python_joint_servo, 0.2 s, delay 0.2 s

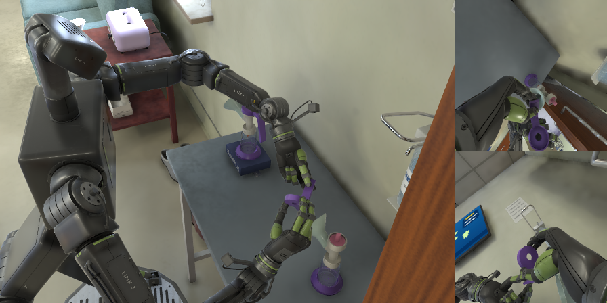R joints 40 52 -69 91 70 66 53, 530 -206 257, 43 81 40, 49 -58 65, 47, tips 15 15 124, 24 77 125, 6 77 125, -10 40 64, -21 39 57. L joints 88 16 -90 71 -69 41 -53, 591 -127 230, 3 -100 -8, -30 -9 95, 4, tips 15 -36 124, 23 -54 126, 6 -56 125, -10 -43 56, -22 -41 51. Torso joints 407. Base. Camera 242 -894 1095, 13 73 -68, 98 -17 0
right.servo_j([0.692, 0.913, -1.199, 1.591, 1.217, 1.146, 0.923])
right.gripper.move(0.047)
right.move_thumb(0.015, 0.015, 0.124)
right.move_index(0.024, 0.077, 0.125)
right.move_middle(0.006, 0.077, 0.125)
right.move_ring(-0.010, 0.040, 0.064)
right.move_little(-0.021, 0.039, 0.057)
left.servo_j([1.528, 0.279, -1.576, 1.236, -1.207, 0.724, -0.933])
left.gripper.move(0.004)
left.move_thumb(0.015, -0.036, 0.124)
left.move_index(0.023, -0.054, 0.126)
left.move_middle(0.006, -0.056, 0.125)
left.move_ring(-0.010, -0.043, 0.056)
left.move_little(-0.022, -0.041, 0.051)
torso.move(0.407)
base.move(0.000, 0.000, 0.000)

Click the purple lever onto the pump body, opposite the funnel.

right.servo_j([0.690, 0.915, -1.199, 1.592, 1.216, 1.148, 0.923])
right.gripper.move(0.030)
right.move_thumb(0.017, 0.036, 0.120)
right.move_index(0.023, 0.066, 0.123)
right.move_middle(0.005, 0.065, 0.122)
right.move_ring(-0.010, 0.040, 0.059)
right.move_little(-0.020, 0.040, 0.054)
left.servo_j([1.528, 0.288, -1.575, 1.243, -1.207, 0.726, -0.933])
left.gripper.move(0.037)
left.move_thumb(0.015, -0.021, 0.124)
left.move_index(0.022, -0.073, 0.125)
left.move_middle(0.006, -0.071, 0.125)
left.move_ring(-0.010, -0.042, 0.059)
left.move_little(-0.021, -0.039, 0.057)
base.move(0.000, 0.000, -0.001)
